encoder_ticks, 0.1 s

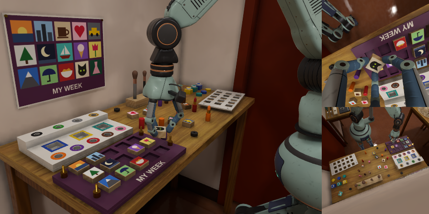R joints -33 19 109 -8 44 13, 365 246 95, 0 0 -100, 91 42 0, 37, tips 0 -25 145, 24 12 146, -24 12 146. Torso joints 192. Base. Camera 116 808 370, 38 -86 -33, -91 -42 4
1674,2259,3289,1955,2544,2200,37,0,-25,145,24,12,146,-24,12,146,192,0,0,2048

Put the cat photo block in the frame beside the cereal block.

1655,2289,3262,1949,2544,2432,22,0,-22,145,16,10,144,-16,10,144,192,0,0,2048
